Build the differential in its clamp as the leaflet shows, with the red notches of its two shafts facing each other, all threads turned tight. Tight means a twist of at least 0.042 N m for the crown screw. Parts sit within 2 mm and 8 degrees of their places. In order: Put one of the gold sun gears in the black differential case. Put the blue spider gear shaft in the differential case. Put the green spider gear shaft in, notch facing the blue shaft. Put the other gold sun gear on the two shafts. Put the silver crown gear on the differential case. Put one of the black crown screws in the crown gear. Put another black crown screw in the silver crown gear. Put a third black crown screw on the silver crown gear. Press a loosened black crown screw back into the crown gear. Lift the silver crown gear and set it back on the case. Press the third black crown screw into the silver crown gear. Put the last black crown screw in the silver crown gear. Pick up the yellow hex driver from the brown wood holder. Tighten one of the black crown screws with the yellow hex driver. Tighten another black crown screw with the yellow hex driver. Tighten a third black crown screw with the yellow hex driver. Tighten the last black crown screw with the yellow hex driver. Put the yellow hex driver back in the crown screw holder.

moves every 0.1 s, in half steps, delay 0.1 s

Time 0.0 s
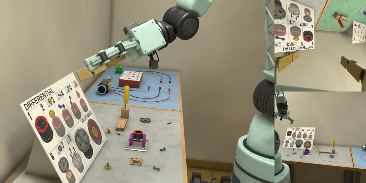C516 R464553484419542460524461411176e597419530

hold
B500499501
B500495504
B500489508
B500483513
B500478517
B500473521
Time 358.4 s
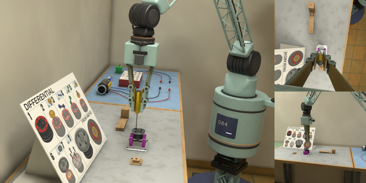C516 R507602569500600499597500477021e576454641

R500496500502546500500
R500492500500510500500
R500492500500468500500
R500496500500436500500
R500500500500422500500
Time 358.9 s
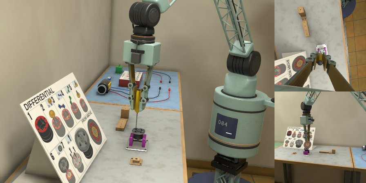C516 R507601568500600500594500467021e577454641

R500500500500420500500
R500500500500420500500
R500500500500422500500
R500498500500422500500
R500500498500422500500
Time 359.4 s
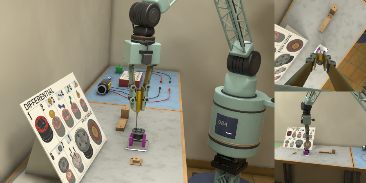C516 R507601568500600500591500541021e577454641

R500500498500422500500
R500500500500420500500
R500500500500420500500
R500500500500420500500
R500500500500422500500
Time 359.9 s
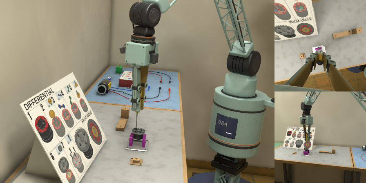C516 R507601568500600500537500593021e577454640

R500498500500422500500
R500500500500420500500
R500500500500420500500
R500500500500422500500
R502498500500422500500
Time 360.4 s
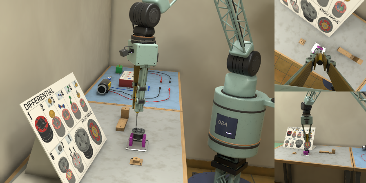C516 R507601568500600500470500595021e577454641

R502500500500420500500
R500500500500420500500
R500500500500422500500
R500500500500422500500
R500500500500420502500
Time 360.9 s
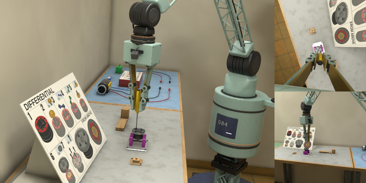C516 R507601568500600500409500542021e577454641

R500500500500420502500
R500498502500422500500
R500498502500422500500
R500500500500420500500
R500500500500420500500
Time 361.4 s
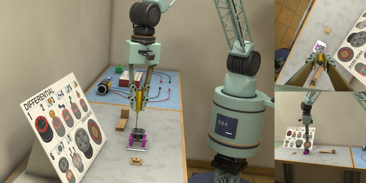C516 R507601569500600500405500467021e577454641

R500500500502420500500
R500500500500422500500
R500500500500422500500
R498500502500420500500
R500500500500420500500
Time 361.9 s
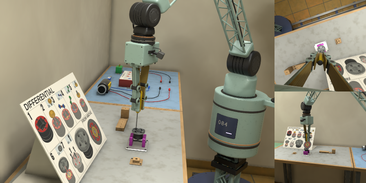C516 R507601569500600500448500415021e577454641

R500500500500422500500
R500500500500428500500
R500504500500454500500
R500508500
hold
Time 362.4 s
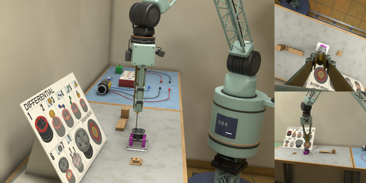C516 R507601569500600500511500401021e577454640

R500502500500500500500
hold
hold
R500502500500534500500
R500502500500568500500
R500502500500580500500
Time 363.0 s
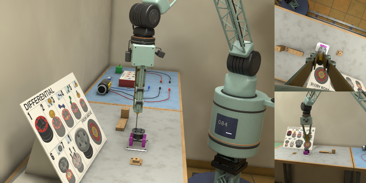C516 R507602569500600500502500400021e577455640

R500502500500580500500
R500502500500580500500
R500502500500580500500
R500502500500580500500
R500502500500580500500
